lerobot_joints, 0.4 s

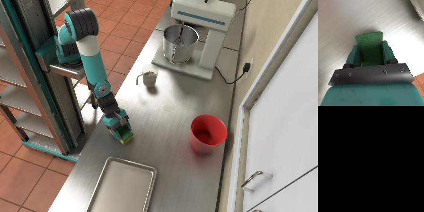R joints 39 40 131 -9 -23 164, 596 -344 26, 50 -23 -83, -41 -91 0, 53. Torso joints 737. Camera 840 -850 942, -12 61 -78, 95 30 9
{"j1.pos": 38.5, "j2.pos": 39.9, "j3.pos": 131.0, "j4.pos": -8.5, "j5.pos": -23.5, "j6.pos": 164.4, "grip.pos": 56, "t1.pos": 737.4}

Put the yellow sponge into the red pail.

{"j1.pos": 36.5, "j2.pos": 38.7, "j3.pos": 137.3, "j4.pos": -9.2, "j5.pos": -28.2, "j6.pos": 162.8, "grip.pos": 54, "t1.pos": 737.2}
